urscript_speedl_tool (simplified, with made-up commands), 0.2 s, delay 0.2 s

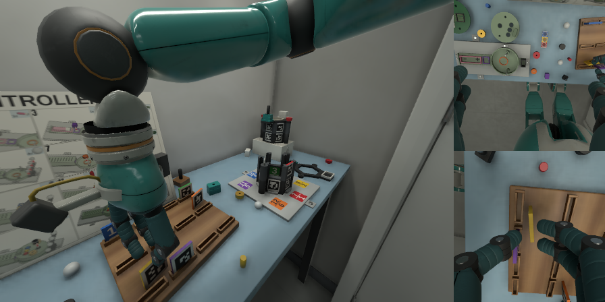R -109 209 153, 0 100 0, -84 1 54, 16, tips 0 -17 146, 12 16 147, -12 16 147. L -312 -33 40, 0 100 0, 74 0 67, 126, tips 0 75 145, 12 -74 147, -12 -74 147. Base. Head -42 21. Camera 289, 0 36 93, 100 0 0

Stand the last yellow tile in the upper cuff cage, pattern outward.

right: speedl(in_tool([-0.004, 0.010, 0.036, 0.00, 0.00, 0.00]), a=5)
right: rq_move(223)
right: set_thumb([0.000, 0.000, 0.000])
right: set_index([0.000, 0.000, 0.000])
right: set_middle([0.000, 0.000, 0.000])
left: speedl(in_tool([0.000, 0.000, 0.000, 0.00, 0.00, 0.00]), a=5)
left: rq_move(0)
left: set_thumb([0.000, 0.000, 0.000])
left: set_index([0.000, 0.000, 0.000])
left: set_middle([0.000, 0.000, 0.000])
set_base([0.000, 0.000, 0.00])
set_head([0.00, 0.00])
